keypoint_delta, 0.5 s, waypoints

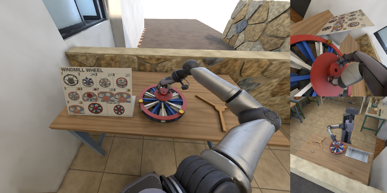R 112 404 429, 0 100 0, -94 0 34, 31, tips 14 17 104, 20 61 105, 5 60 105, -9 37 47. Base. Head -26 46. Camera 541, 0 72 70, 100 0 0

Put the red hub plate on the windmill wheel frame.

R500508500487500505513500495t502520495i499490497m500492497r500499500 B500500500 E500500
